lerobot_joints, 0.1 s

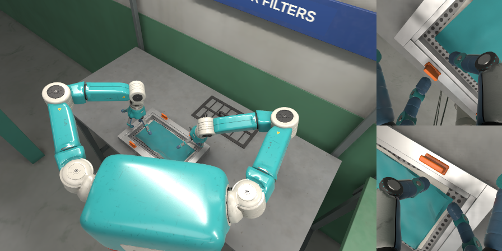R joints 91 48 -87 126 -115 65 64, 405 -73 85, 34 23 -91, -69 -59 -41, 34, tips 0 -24 123, 93 0 111, 0 23 123, -96 0 108. L joints 96 57 -86 109 -81 90 40, 422 217 134, -3 18 -98, 86 -50 -12, 34, tips 0 24 123, 94 0 111, 0 -24 123, -92 0 112. Torso joints 433. Base. Camera -228 -122 1030, 60 8 -80, 13 -99 0
{"right_j1.pos": 90.7, "right_j2.pos": 47.7, "right_j3.pos": -87.4, "right_j4.pos": 125.6, "right_j5.pos": -114.5, "right_j6.pos": 64.9, "right_j7.pos": 64.0, "right_grip.pos": 27, "right_thumb_x.pos": 0.0, "right_thumb_y.pos": -24.3, "right_thumb_z.pos": 123.0, "right_index_x.pos": 93.1, "right_index_y.pos": 0.0, "right_index_z.pos": 111.3, "right_middle_x.pos": 0.0, "right_middle_y.pos": 23.5, "right_middle_z.pos": 122.8, "right_ring_x.pos": -96.5, "right_ring_y.pos": 0.0, "right_ring_z.pos": 108.4, "left_j1.pos": 95.8, "left_j2.pos": 56.8, "left_j3.pos": -85.9, "left_j4.pos": 109.4, "left_j5.pos": -80.5, "left_j6.pos": 89.6, "left_j7.pos": 39.8, "left_grip.pos": 27, "left_thumb_x.pos": 0.0, "left_thumb_y.pos": 23.9, "left_thumb_z.pos": 123.0, "left_index_x.pos": 93.8, "left_index_y.pos": 0.0, "left_index_z.pos": 110.7, "left_middle_x.pos": 0.0, "left_middle_y.pos": -23.8, "left_middle_z.pos": 123.1, "left_ring_x.pos": -92.5, "left_ring_y.pos": 0.0, "left_ring_z.pos": 111.8, "t1.pos": 432.9, "forward.pos": 0.0, "left.pos": 0.0, "turn_left.pos": 0.0}

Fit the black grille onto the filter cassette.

{"right_j1.pos": 91.4, "right_j2.pos": 48.3, "right_j3.pos": -86.6, "right_j4.pos": 126.1, "right_j5.pos": -113.0, "right_j6.pos": 65.4, "right_j7.pos": 63.6, "right_grip.pos": 27, "right_thumb_x.pos": 0.0, "right_thumb_y.pos": -24.9, "right_thumb_z.pos": 122.5, "right_index_x.pos": 96.0, "right_index_y.pos": 0.0, "right_index_z.pos": 108.5, "right_middle_x.pos": 0.0, "right_middle_y.pos": 23.6, "right_middle_z.pos": 122.7, "right_ring_x.pos": -96.4, "right_ring_y.pos": 0.0, "right_ring_z.pos": 108.5, "left_j1.pos": 95.8, "left_j2.pos": 56.8, "left_j3.pos": -85.9, "left_j4.pos": 109.4, "left_j5.pos": -80.5, "left_j6.pos": 89.6, "left_j7.pos": 39.8, "left_grip.pos": 28, "left_thumb_x.pos": 0.0, "left_thumb_y.pos": 23.8, "left_thumb_z.pos": 123.0, "left_index_x.pos": 96.6, "left_index_y.pos": 0.0, "left_index_z.pos": 107.9, "left_middle_x.pos": 0.0, "left_middle_y.pos": -23.9, "left_middle_z.pos": 123.5, "left_ring_x.pos": -95.9, "left_ring_y.pos": 0.0, "left_ring_z.pos": 108.5, "t1.pos": 432.9, "forward.pos": 0.0, "left.pos": 0.0, "turn_left.pos": 0.0}
